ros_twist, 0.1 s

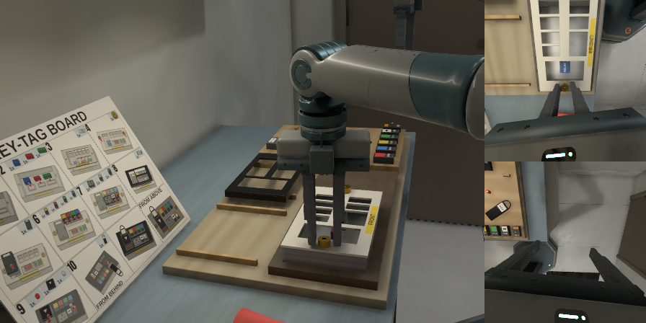R 477 -330 216, 0 0 -100, 0 -100 0, 128. L 428 550 84, 0 0 -100, -97 -26 0, 27. Base. Camera 210 1177 469, 46 -81 -36, -88 -46 -7

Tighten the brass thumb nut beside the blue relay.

right_twist: {linear: {x: 0.000, y: 0.000, z: 0.000}, angular: {x: 0.00, y: 0.00, z: 0.00}}
right_gripper: {position: 0.128}
left_twist: {linear: {x: -0.001, y: -0.001, z: -0.009}, angular: {x: -0.01, y: 0.00, z: 0.11}}
left_gripper: {position: 0.000}
cmd_vel: {linear: {x: 0.000, y: 0.000}, angular: {z: 0.00}}
